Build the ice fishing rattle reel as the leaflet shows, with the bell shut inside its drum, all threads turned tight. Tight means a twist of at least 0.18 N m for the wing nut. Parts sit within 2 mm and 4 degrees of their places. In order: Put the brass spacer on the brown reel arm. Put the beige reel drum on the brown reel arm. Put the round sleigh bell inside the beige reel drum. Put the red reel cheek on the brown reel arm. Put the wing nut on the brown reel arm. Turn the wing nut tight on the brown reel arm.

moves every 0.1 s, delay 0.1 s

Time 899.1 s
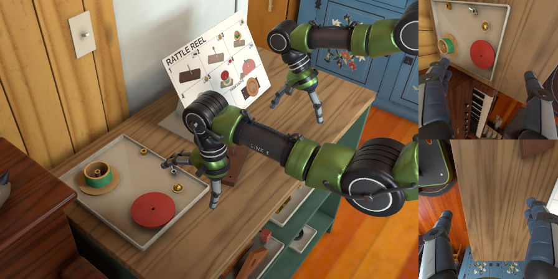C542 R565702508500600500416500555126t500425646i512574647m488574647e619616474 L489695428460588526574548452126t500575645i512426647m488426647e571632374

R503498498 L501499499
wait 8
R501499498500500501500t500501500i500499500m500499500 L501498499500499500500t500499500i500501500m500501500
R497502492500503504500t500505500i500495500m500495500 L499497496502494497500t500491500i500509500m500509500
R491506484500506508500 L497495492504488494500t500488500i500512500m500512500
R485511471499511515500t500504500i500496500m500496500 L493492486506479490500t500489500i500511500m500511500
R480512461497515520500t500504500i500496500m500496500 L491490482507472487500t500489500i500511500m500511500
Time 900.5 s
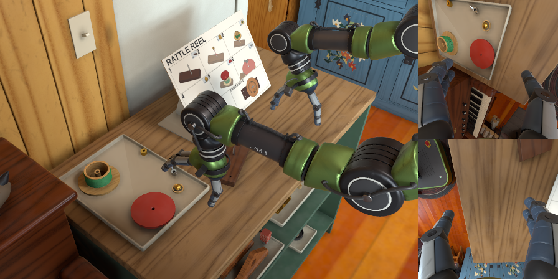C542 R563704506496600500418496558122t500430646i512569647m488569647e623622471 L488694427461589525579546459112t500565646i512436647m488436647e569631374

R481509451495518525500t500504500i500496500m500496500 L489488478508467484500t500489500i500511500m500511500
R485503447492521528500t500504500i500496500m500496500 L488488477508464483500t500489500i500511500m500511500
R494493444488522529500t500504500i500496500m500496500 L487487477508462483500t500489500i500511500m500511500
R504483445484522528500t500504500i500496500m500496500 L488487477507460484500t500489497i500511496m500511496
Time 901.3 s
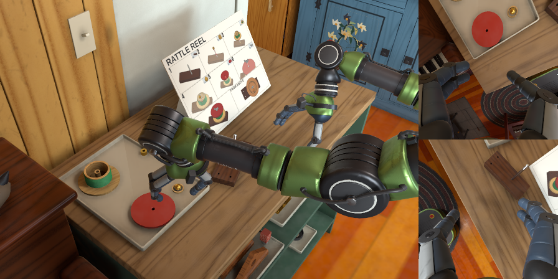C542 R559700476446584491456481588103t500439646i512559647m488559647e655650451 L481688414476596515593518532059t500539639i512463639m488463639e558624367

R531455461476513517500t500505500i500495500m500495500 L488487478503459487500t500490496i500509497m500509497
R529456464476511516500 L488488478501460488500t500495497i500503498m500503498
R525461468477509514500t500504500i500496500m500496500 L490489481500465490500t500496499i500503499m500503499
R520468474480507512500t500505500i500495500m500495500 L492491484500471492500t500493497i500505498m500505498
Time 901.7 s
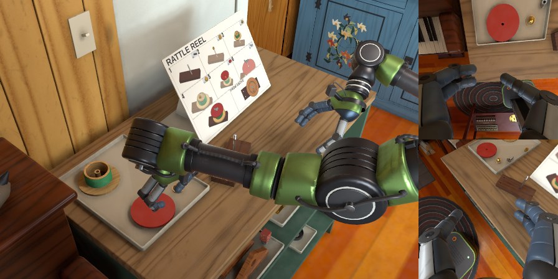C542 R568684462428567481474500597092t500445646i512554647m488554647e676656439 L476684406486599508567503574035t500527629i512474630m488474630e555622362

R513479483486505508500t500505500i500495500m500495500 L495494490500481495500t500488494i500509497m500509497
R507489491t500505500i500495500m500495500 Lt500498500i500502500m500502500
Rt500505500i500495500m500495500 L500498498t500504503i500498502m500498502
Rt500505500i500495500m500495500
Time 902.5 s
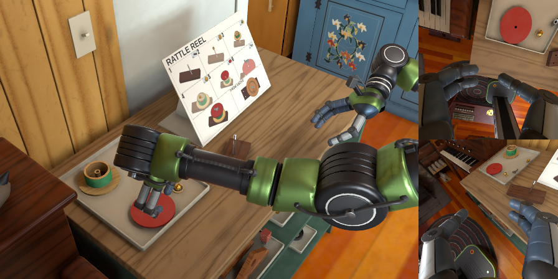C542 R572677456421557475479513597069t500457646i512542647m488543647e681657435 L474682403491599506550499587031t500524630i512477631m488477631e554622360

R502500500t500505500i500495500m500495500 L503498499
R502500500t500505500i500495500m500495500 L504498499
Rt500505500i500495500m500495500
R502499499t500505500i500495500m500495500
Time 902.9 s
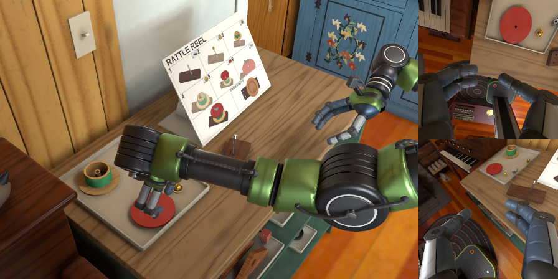C542 R572677456421557475479513597059t500462646i512538647m488538647e681657435 L475682403491599506550499587032t500525630i512476631m488476631e555622360

Rt500505500i500495500m500495500
Rt500505500i500495500m500495500
Rt500505500i500495500m500495500
Rt500505500i500495500m500495500
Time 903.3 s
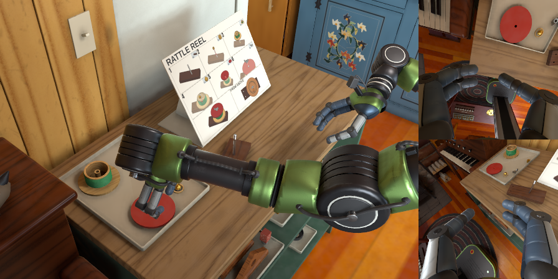C542 R572677456421557475479513597046t500468646i512531647m488532647e682657435 L475682402491599506550499587032t500525630i512476631m488476631e555623360

Rt500505500i500495500m500495500 B503504495
Rt500505500i500495500m500495500 B509511485
R500500500t500505500i500495500m500495500 B517520473
Rt500505500i500495500m500495500 B525529462
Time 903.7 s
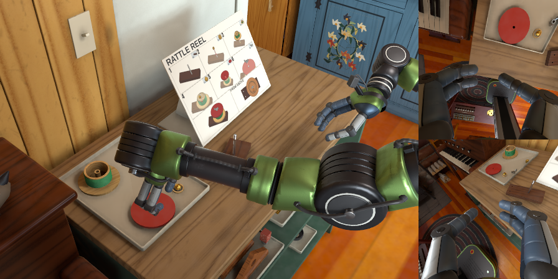C542 R573676457421556477481513597036t500473646i512526647m488527647e680657434 L474681405490599506551500586032t500525630i512476631m488476631e552623361

Rt500505500i500495500m500495500 B533537451
Rt500505500i500495500m500495500 B539543442
Rt500505500i500495500m500495500 B542546436
Rt500505500i500495500m500495500 B544549433
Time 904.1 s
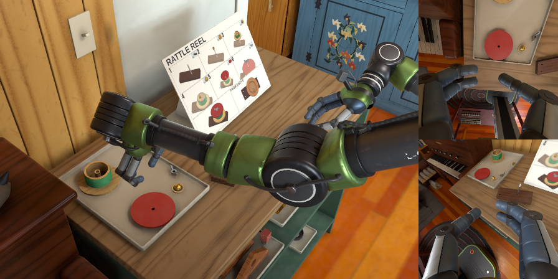C542 R565677465419557488494513599024t500479646i512521647m488521647e669657428 L461682427492599507562499578032t500525630i512476631m488476631e532622373

Rt500505500i500495500m500495500 L503498500 B546549432
Rt500505500i500495500m500495500 B545548433
Rt500505500i500495500m500495500 B542546436
Rt500505500i500495500m500495500 B538542442
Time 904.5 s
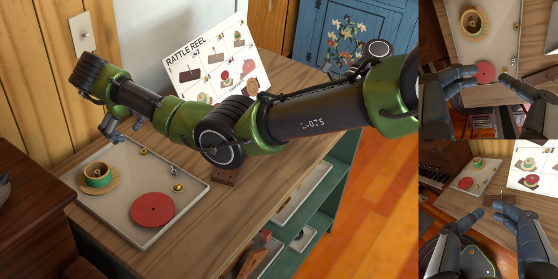C542 R557677478418557504514513598013t500485646i512515647m488515647e653657421 L447682461493599509577499564032t500525630i512476631m488476631e508623394

Rt500505500i500495500m500495500 B532536450
Rt500505500i500494500m500494500 B525529461
Rt500505500i500494500m500494500 B517521472
Rt500502500i500497500m500497500 B510511485
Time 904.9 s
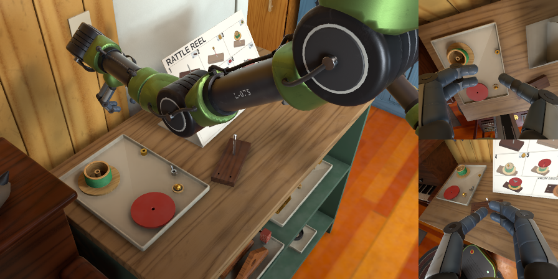C542 R553677490420557517529513595000t500492646i512508647m488509647e638657418 L442683491495599510586499551032t500525630i512476631m488476631e491623415

Rt500509496i500493497m500493497
Rt500519490i500485493m500485493
Rt500527482i500478488m500478488
Rt500520487i500483491m500483491
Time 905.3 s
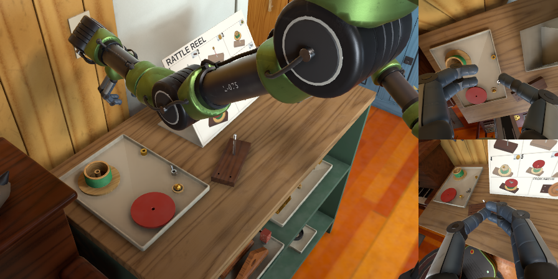C542 R554677491420557518531513594000t500498644i512503646m488503645e637657418 L443682494495599510587500550032t500525630i512476631m488476631e490623417

Rt500512493i500490495m500490495
Rt500504498i500495498m500496498
Rt500499501i500501500m500501500
Rt500497502i500502501m500502501
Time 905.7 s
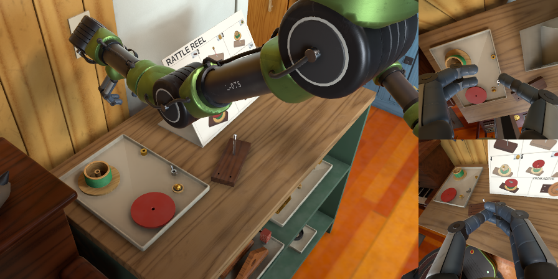C542 R553677491420557518531513594000t500500642i512502645m488503645e637657418 L442682494495599510587499550032t500525630i512476631m488476631e490623417

Rt500497501
Ri500501500m500501500
Rt500498500
hold
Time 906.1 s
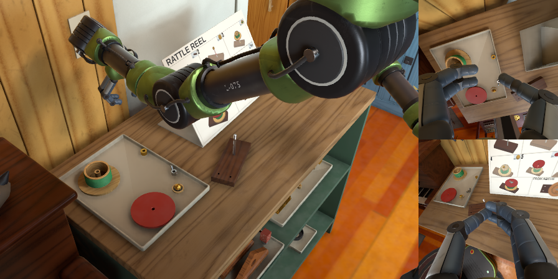C542 R553677491420557518531513594000t500498643i512504646m488504646e637657418 L442682494495599510587499550032t500525630i512476631m488476631e490623417

hold
hold
R501503499i500501500e499504502 L501502499e499502501
R501509499t500498500e499510502 L502509499e499508501
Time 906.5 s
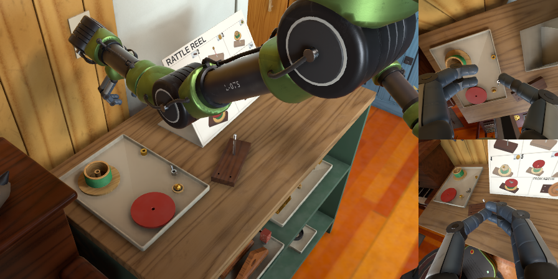C542 R553677491420557518531513594000t500498643i512504646m488504646e637657418 L442682494495599510587499550032t500525630i512476631m488476631e490623417

R501518499m500501500e499518502 L502517499e499516501
R501526499e499524501 L501526499e499522502
R501533499t500498501i500502501m500502501e500528501 L501533499e499525502
R501533499e500529501 L501532499e499526502
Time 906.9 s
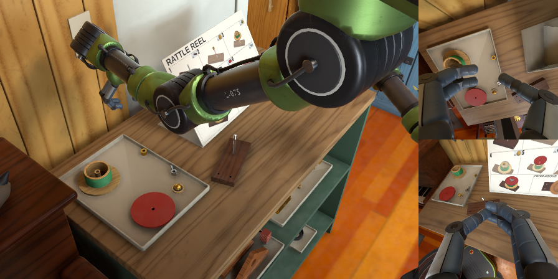C542 R553682491420557518531513594000t500497642i512504645m488504645e637661418 L442687494495599510587499550032t500525630i512476631m488476631e490627417

R501531499e499528501 L501530499e499526501
R501528499e499528502 L501527499e499526501
R501528499e499528502 L501528499e499526501
R501528499e499529502 L501527499e499526501
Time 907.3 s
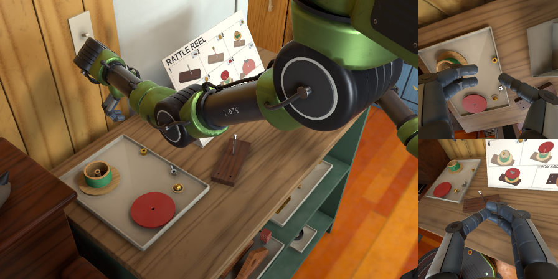C542 R553693491420557518531513594000t500496643i512505646m488505646e637673418 L442698494495599510587499550032t500525630i512476631m488476631e490638417

R501528500e499529502 L501528499e499527501
R501528500m500499500e499529502 L501527499e499527501
R501527500i500499500e499529502 L501527499e499527501
R501527499e499529502 L502527499e499527501
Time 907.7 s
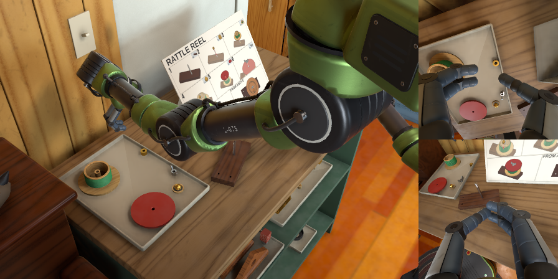C542 R553702491420557518531513594000t500496643i512506646m488506646e637682418 L442707494495599510587499550032t500525630i512476631m488476631e490648417

R501524499t500500501e499529502 L502524499e499527501
R501518499t500501500e499525502 L502518499e500524501
R501510499
hold
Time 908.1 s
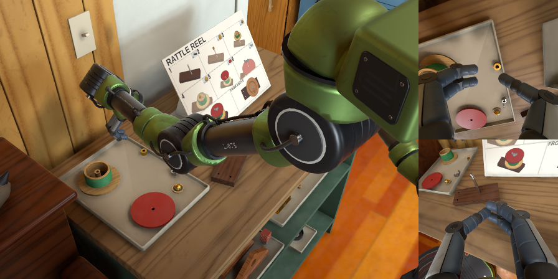C542 R553709491420557518531513594000t500496644i512505647m488505646e637689418 L442715494495599510587499550032t500525630i512476631m488476631e490654417

hold
Ri500499499m500499499
Rt500501500
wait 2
Ri500498500m500498500 L501501499500498500500
Rt500501500 L503503500499494499500
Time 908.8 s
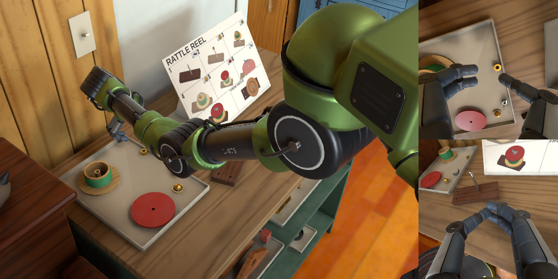C542 R553710491420557518531513594000t500497644i512505646m488505646e637690418 L442715494495599510587499550032t500525630i512476631m488476631e490656417

L505506501498489498500
Ri500498499m500498499 L507509503497485497500
L508512504497481497500
L509514504497479497500
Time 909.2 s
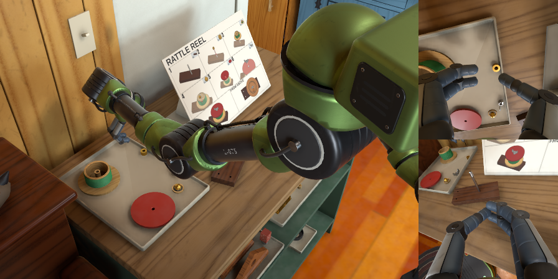C542 R553710491420557518531513594000t500496644i512505647m488505647e637690418 L443717495496600508582499558032t500525630i512476631m488476631e491657417

L509516504497479497500
L510516504496479497500
Rt500502500 L509515504497481498500
L508512504497485498500
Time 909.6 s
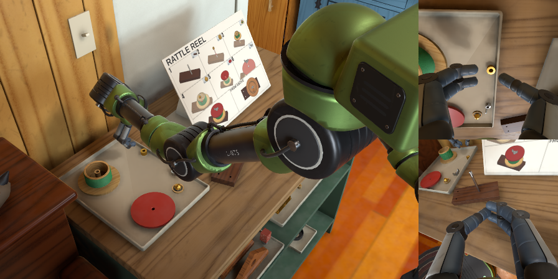C542 R553710491420557518531513594000t500496644i512505646m488505646e637690418 L446723496499600502564499577032t500525630i512476631m488476631e493659417

Ri500498499 L506508502498490499500
hold
L502501500500497500500
hold
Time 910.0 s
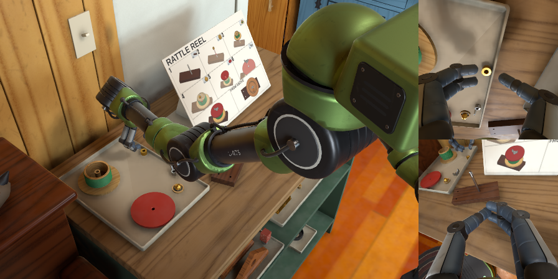C542 R553710491420557518531513594000t500497645i512505647m488505646e637690418 L448726497500600500555500583032t500525630i512476631m488476631e494660417

hold
hold
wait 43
L500500492500496500500
L499502485500492500500
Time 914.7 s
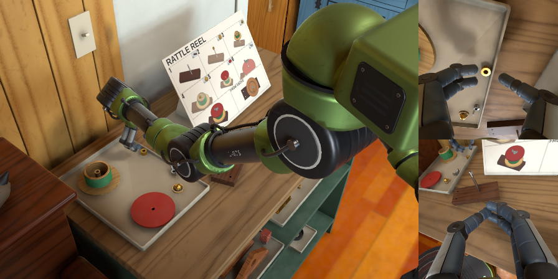C542 R553710491420557518531513594000t500497645i512505647m488505646e637690418 L448726497500600500554500584032t500525630i512476631m488476631e495660417

L499506478500489500500
L498508476500487501500
L499511480500489500500
L499511486500492500500
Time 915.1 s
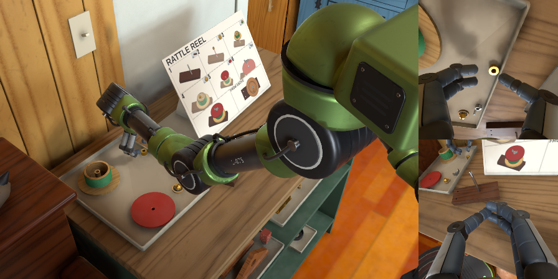C542 R553710491420557518531513594000t500497645i512505647m488505646e637690418 L447728491500600500544500590032t500525630i512476631m488476631e498667410

L500508492
hold
hold
L501500499
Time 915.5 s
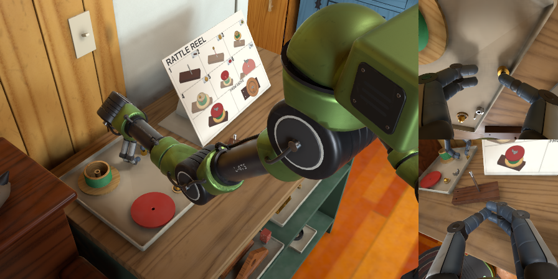C542 R553710491420557518531513594000t500497645i512505647m488505646e637690418 L447731489500600500539500592032t500525630i512476631m488476631e499668409

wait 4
L501501499
L501502499
L501504499
L501505500
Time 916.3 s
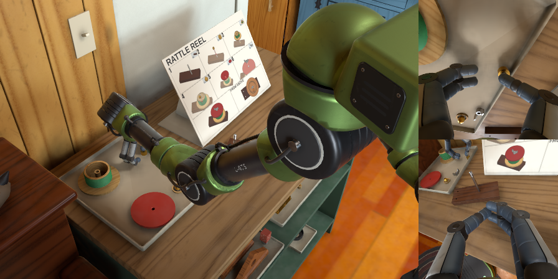C542 R553710491420557518531513594000t500497645i512505647m488505646e637690418 L447731489500600500539500592032t500525630i512476631m488476631e499668409

L501506500
L501499499
hold
hold
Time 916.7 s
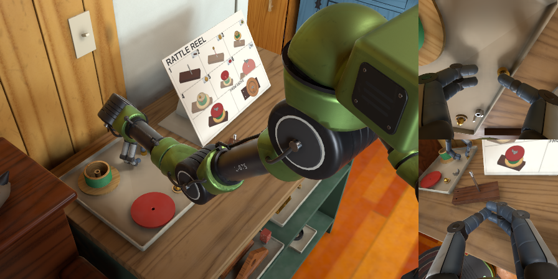C542 R553710491420557518531513594000t500497645i512505647m488505646e637690418 L447732489500600500539500592031t500524629i512476631m488476631e499668409

Lt500501501
hold
Lt500501501
hold
L500499498
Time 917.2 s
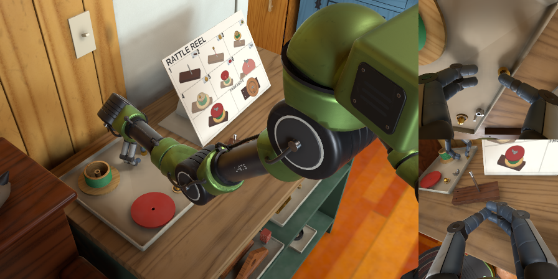C542 R553710491420557518531513594000t500497645i512505647m488505646e637690418 L447732489500600500539500592032t500525630i512476631m488476631e499668409

L499499494
L497500490
L496500487
L496500486
L496500486
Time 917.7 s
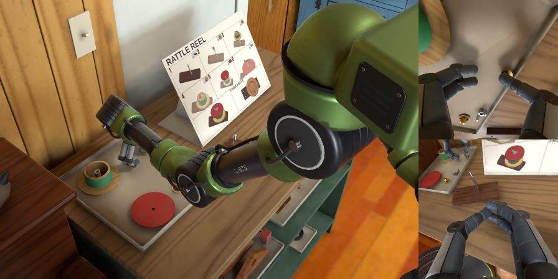C542 R553710491420557518531513594000t500497645i512505647m488505646e637690418 L446732486500600500539500592032t500526630i512476631m488476631e499670407

L495499486
L495498486
L497497488
L499493493
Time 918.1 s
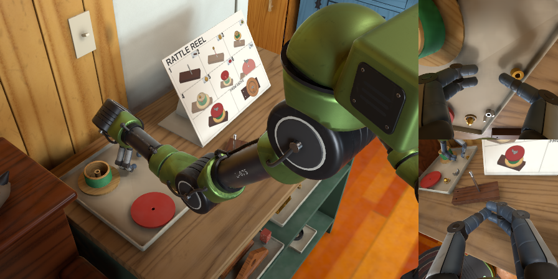C542 R553710491420557518531513594000t500497645i512505647m488505646e637690418 L444732482500600500539500592033t500526630i512476631m488476631e499671404

L501490500
L504491509
L507493515
L508496517
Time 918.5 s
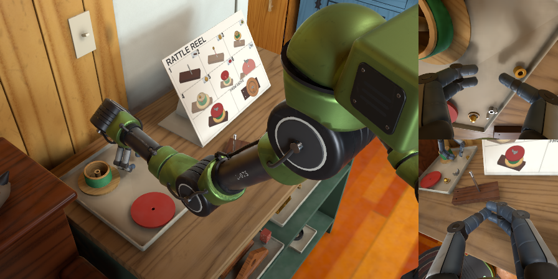C542 R553710491420557518531513594000t500497645i512505647m488505646e637690418 L444730482500600500539500592033t500526630i512476631m488476631e499671405

L508498514
hold
L503499503500500501500
hold
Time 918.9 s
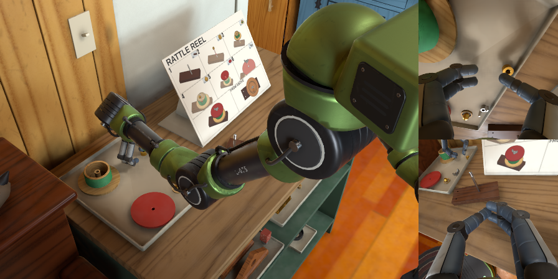C542 R553710491420557518531513594000t500497645i512505647m488505646e637690418 L446729486500600500539500592033t500526630i512476631m488476631e499669408

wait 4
L501499500
hold
L500499500
hold
